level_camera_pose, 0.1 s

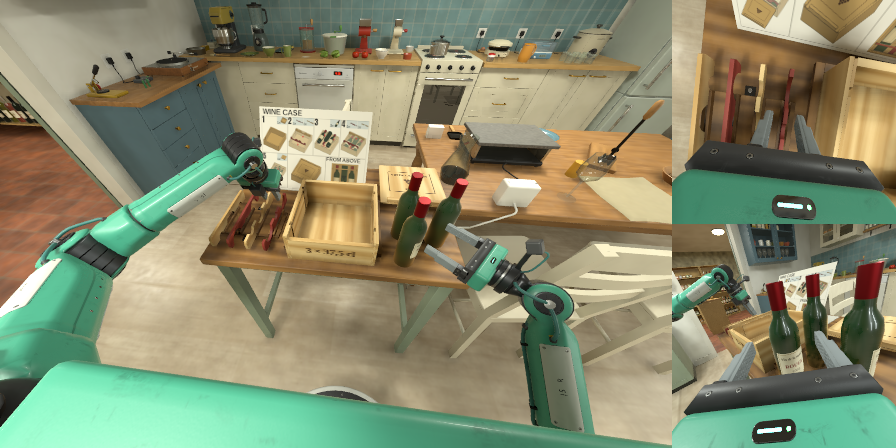R 251 410 342, -69 1 73, 73 0 69, 88. L -208 457 563, 5 92 38, 99 0 -13, 33. Base. Head 7 46. Camera 565, 0 72 69, 100 0 0
R563603335431501573573500569088 L448614391505592538599500487033 B500500500 E500500

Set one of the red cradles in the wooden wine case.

L448615391504592538599500489033
